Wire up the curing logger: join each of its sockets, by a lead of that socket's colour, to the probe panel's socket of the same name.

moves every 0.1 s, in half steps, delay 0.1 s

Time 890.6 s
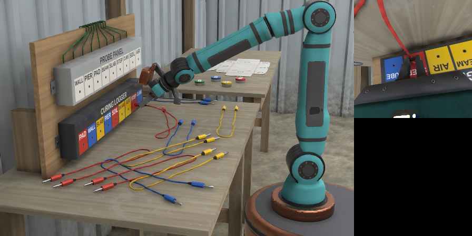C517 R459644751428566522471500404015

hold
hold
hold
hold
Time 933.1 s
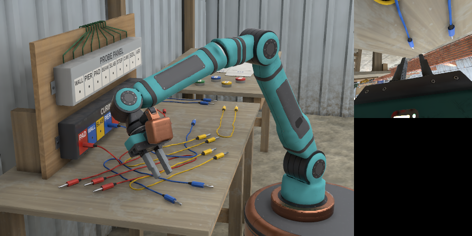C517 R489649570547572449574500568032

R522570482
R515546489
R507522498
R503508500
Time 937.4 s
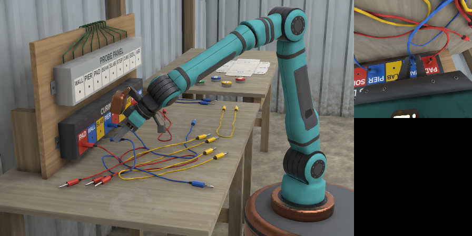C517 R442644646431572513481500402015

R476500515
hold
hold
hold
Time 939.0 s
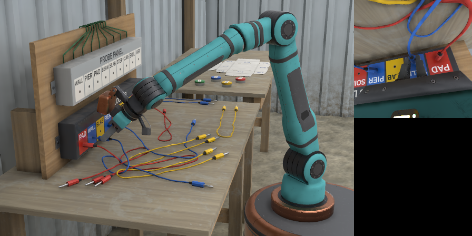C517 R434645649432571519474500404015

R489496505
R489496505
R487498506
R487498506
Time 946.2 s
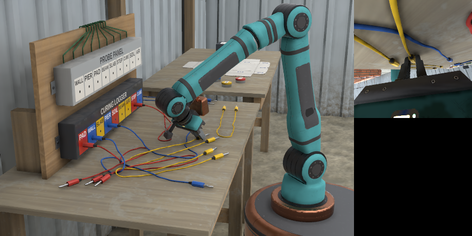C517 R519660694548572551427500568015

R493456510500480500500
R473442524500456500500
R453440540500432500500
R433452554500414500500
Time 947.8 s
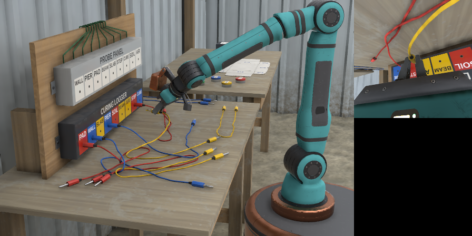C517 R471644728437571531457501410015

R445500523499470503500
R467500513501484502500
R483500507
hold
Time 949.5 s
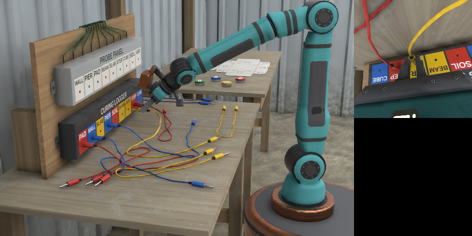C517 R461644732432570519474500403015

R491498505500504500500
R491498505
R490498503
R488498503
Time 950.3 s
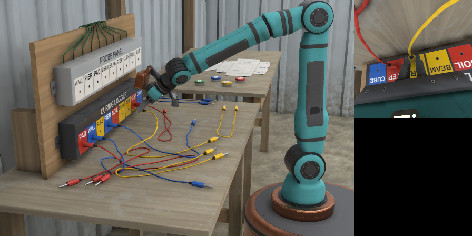C517 R457645733432571520472500404015

R488498503
R488496503
R489496505
R487498506
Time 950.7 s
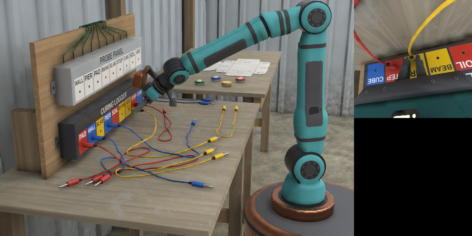C517 R455645733432571520472500404015

R485498506
R485498504
R483500505
R481500506
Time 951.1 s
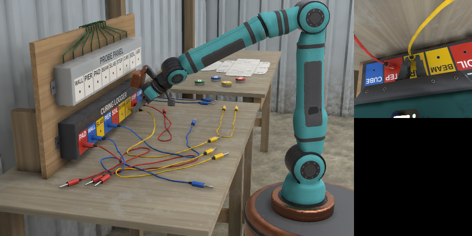C517 R454645734433571520472500404015

R479502506
R500498500500500500500
R504500499501500502500
hold
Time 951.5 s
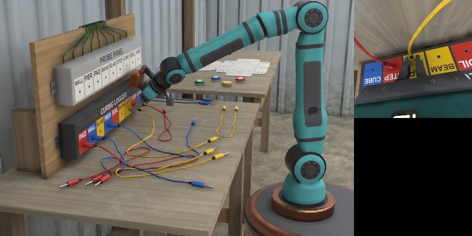C517 R453645734433572520472500404015

hold
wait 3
R506500500
R510498499
hold
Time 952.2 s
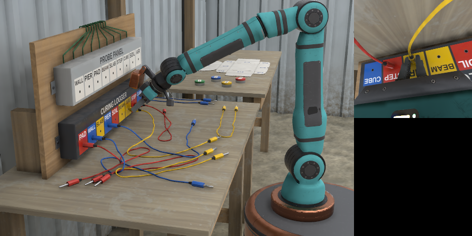C517 R453645734432571520472500404014

hold
R502498499
R494500502
R490500503
R487500504
R483502505499500502500
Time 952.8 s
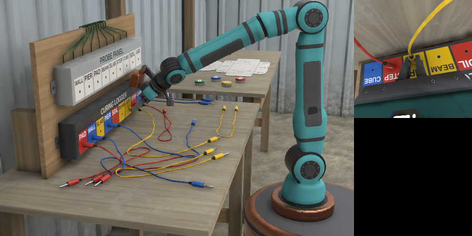C517 R453645734433571520472501404014

R479502506
R479502506
R477502507
hold
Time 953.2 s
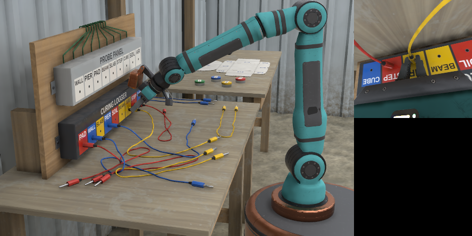C517 R452645734433572519472500404015

hold
hold
R494502502
R500502500
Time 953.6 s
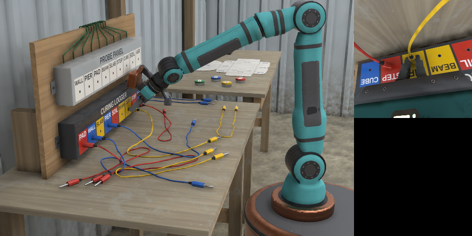C517 R451645735433572519473500404014

R502502499
hold
R502502501
hold
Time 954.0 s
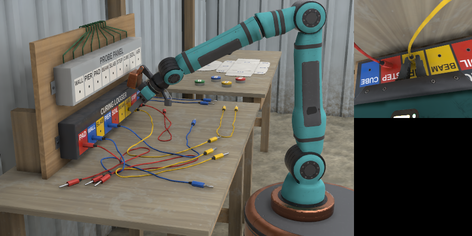C517 R451645735432571519473500404014

hold
R502496499500500500500
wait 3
R504498499500500500530
hold
hold
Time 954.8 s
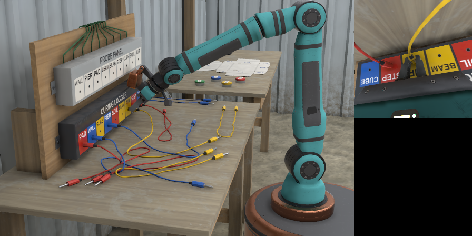C517 R451645735432571519473500404024

hold
R506490500500504500500
R521476502499516498500
R542456509499534496500
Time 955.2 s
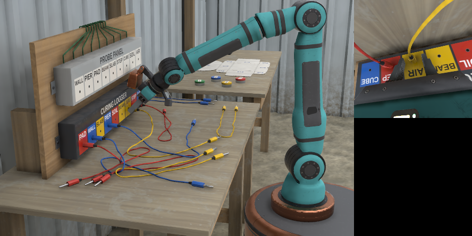C517 R451645735432571520472500404044

R565442526496560495500
R581440545495580493500
R590448563494596492500
R593458575492604491500
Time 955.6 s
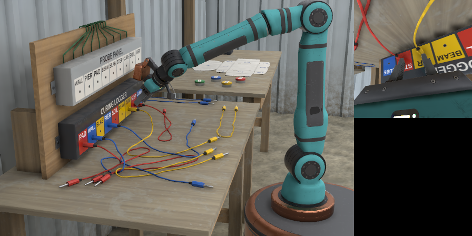C517 R462635740446574541439499421044

R593470586491608492500
R592478593491610492500
R591486600490610494500
R589490605489608496500
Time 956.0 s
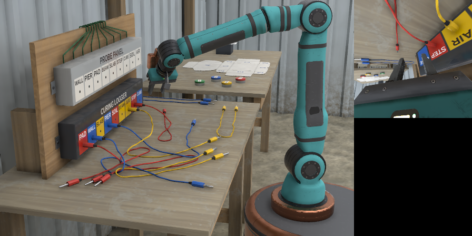C517 R476630753477578558406499466044

R587496612486608497500
R586500616488608500500
R582504622488608502500
R577506623492608502500
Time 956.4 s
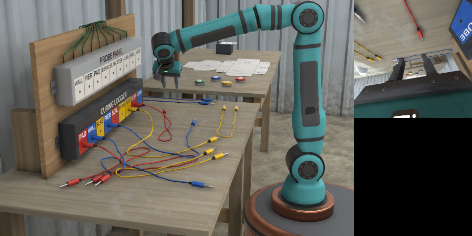C517 R493630774520583551408499538044

R574506624493608504500
R570506622496610505500
R567508621497608506500
R561506612497606505500
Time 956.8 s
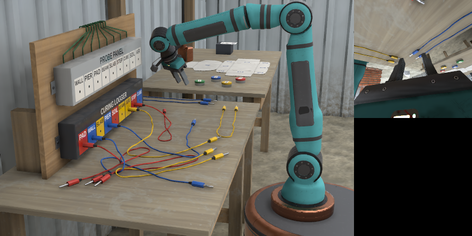C517 R506631796544586525451499587044

R552506597498596504500
R541504576499582504500
R528502550502560502500
R516498528500540502500
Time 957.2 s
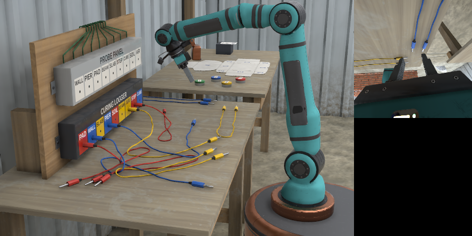C517 R515632812547588497506500600044

R507498509500520500500
R502498502500508500500
hold
hold
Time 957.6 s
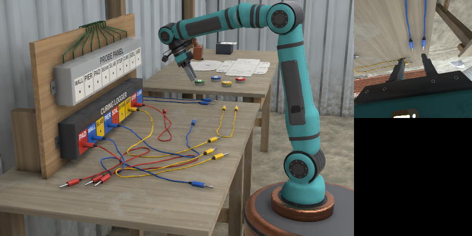C517 R516633815546588491519500598044

R513520495499500494491
R527546491498500488500
R542580486496498478500
R552598484495498474500
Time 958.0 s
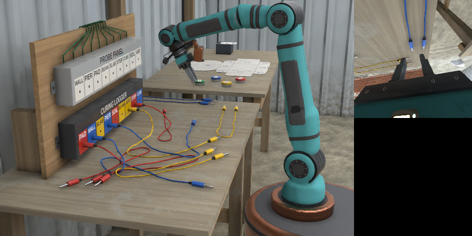C517 R518638814550586490519500598035

R550602484494498471500
R542592486495498472500
R528568489498500478500
R519546493499500484500
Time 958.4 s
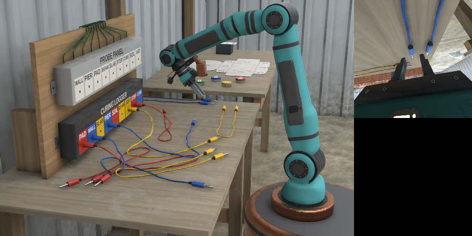C517 R526654812563577488518500598035

R509524496
hold
R502500498
R502498498500500500500
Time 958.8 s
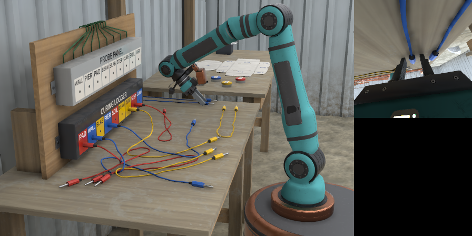C517 R528660811568572488518500598035

hold
hold
R502498498500500500472
hold
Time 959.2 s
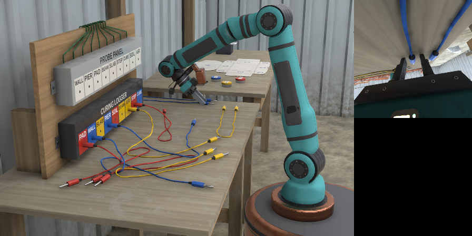C517 R528660811569572488518500598032

hold
hold
R502496500500498502500
R499478496500486502500
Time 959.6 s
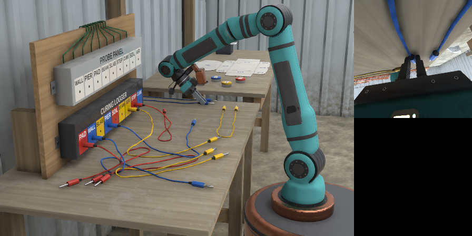C517 R528660811569572487518500598015

R494458491500470500500
R480442477500446500500
R468444465502426500500
R455456455502408500500
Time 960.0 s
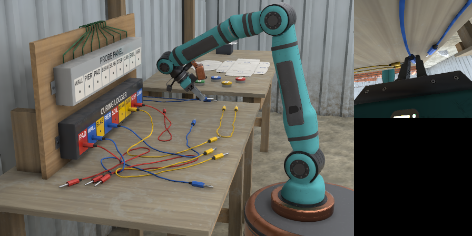C517 R525652808569572507490500599015

R449466447502400500500
R442478444500394500500
R441484440499394502500
R439488440499394502500
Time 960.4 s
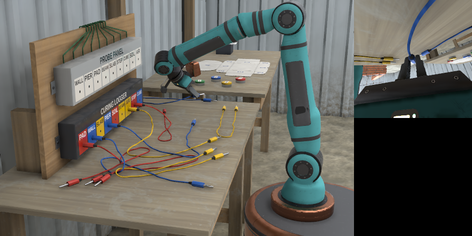C517 R515648799552571547433500574015

R440490438499394501500
R438490439498394501500
R437490437499394503500
R437490438499394503500
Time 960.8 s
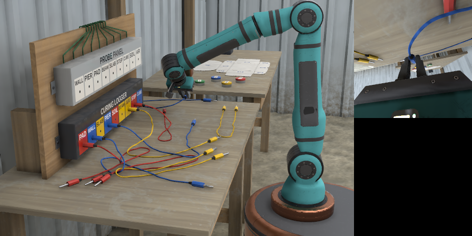C517 R504646788514572568402501519015

R437490437498394502500
R438490436498392502500
R438490435498394502500
R439492439498400501500
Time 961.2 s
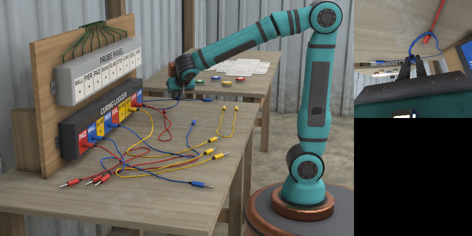C517 R492645777470572563411501455015

R440494445496406503500
R444494455498416503500
R447494463497428503500
R450496474498440501500
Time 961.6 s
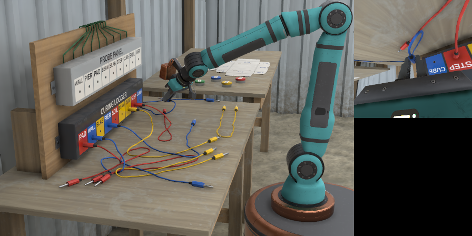C517 R482644768443572538446501416015

R450500482498450501500
R452500491499458503500
R460500498499470503500
R471500502499480503500
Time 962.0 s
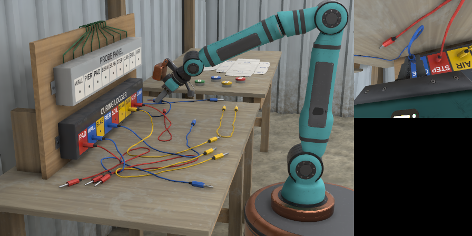C517 R473644765434572521470500405015

R484500503
R494498502500496500500
R498498501
hold
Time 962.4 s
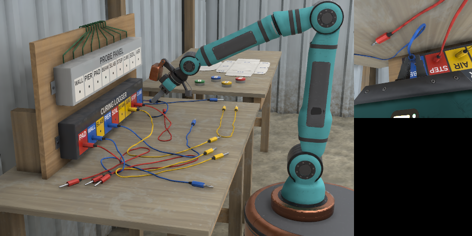C517 R471644766433572518475500403015

hold
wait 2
R498498501
R494498502
R490498503
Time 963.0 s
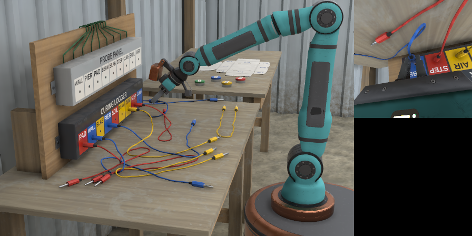C517 R470645766433572518474500403015

R488498503
R488498503
R490498503
R490496503
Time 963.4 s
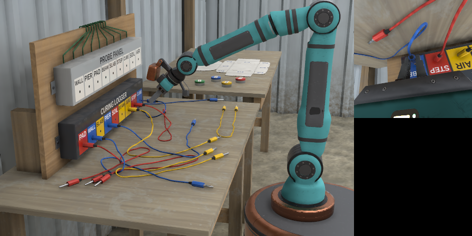C517 R468645766433572518474500403015

R490496503
R488496503
R488498503
R488498503
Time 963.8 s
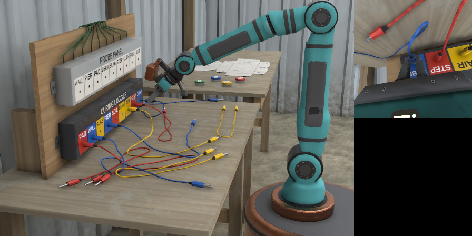C517 R466644767433572518474500403015

R488498503
R490498503
R488498503
R486498504
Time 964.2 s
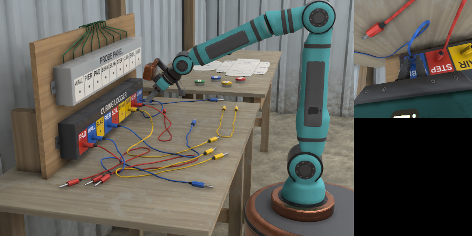C517 R464644767433573518474500403015

R485500504
R486500504
R486500504
R483500505
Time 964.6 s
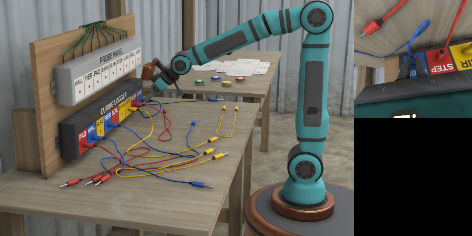C517 R462644768434573518474500403015

R481502505
R477502506
R481502505
R481502505
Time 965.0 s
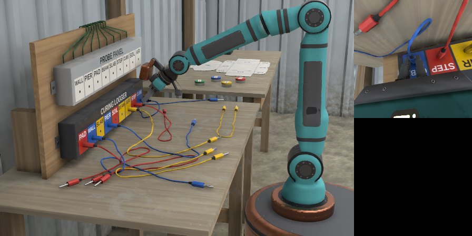C517 R460644769433572518474500403015

R483502505499500502500
R502498499501500502500
R502500499
hold
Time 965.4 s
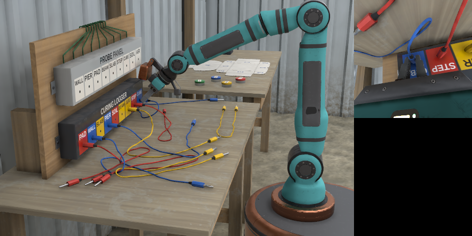C517 R460645769434573518474500403015

hold
hold
hold
R502500499
R506498498
hold
hold
R502496499
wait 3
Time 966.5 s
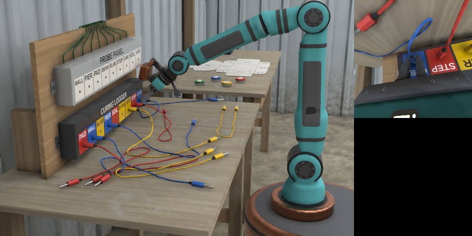C517 R460645769433572518474500403015

R502496499500500500529
hold
hold
hold
R504498499
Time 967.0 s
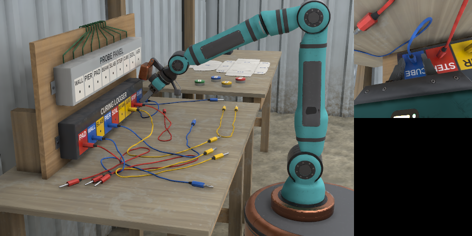C517 R460644769433572518474500403044

R516486498501504502500
R532470496501510502500
R562452494501524502500
R589446497500536500500
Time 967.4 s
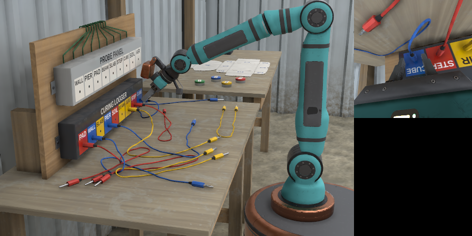C517 R464641768434572522469500405044

R615452505500550500500
R631466511500560500500
R645482514500570500500
R653488517500576500500
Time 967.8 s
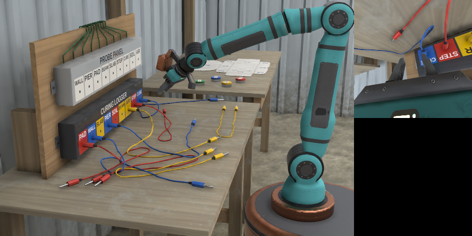C517 R486634769445572542439499421044

R660492518500578500500
R665492518501580499500
R668494518500582497500
R666494517499582497500
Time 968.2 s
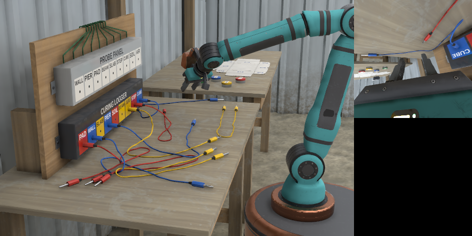C517 R515633773470571563409499458044

R659496514499580497500
R647494514499574497500
R616494510501562496500
R584498507500548496500
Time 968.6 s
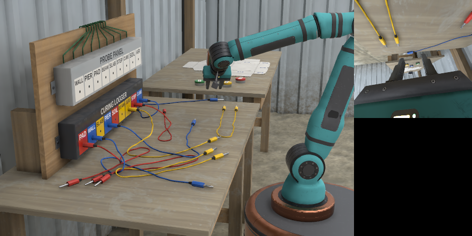C517 R540632775500572570400498501044

R548500503500532496500
R522500500498518498500
hold
hold
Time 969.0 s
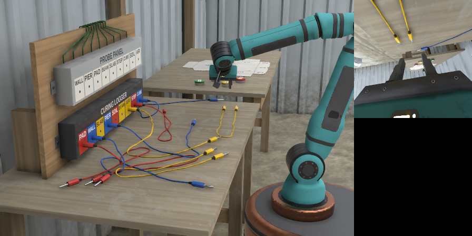C517 R546632776510572569401499516044

hold
R504522512500502498488
R508548525
R511582543
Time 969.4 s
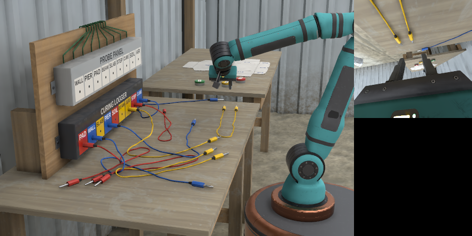C517 R547635777512572568401500517032

R513600551500504500500
R512606549
R509596541
R507572527
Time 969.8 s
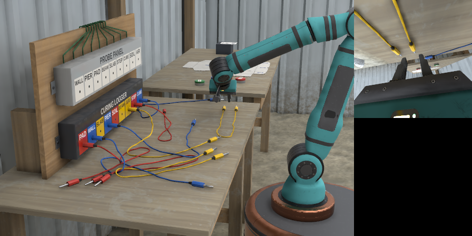C517 R548653786513572568402500519032

R505548517
R503524507
R503510504
hold
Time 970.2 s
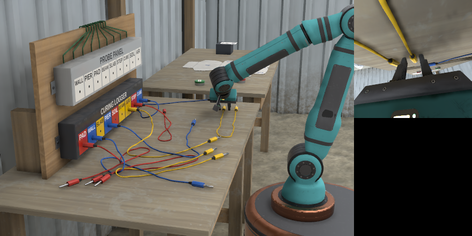C517 R549660788513572568402500519032

hold
R502500500500502500475
hold
hold
hold
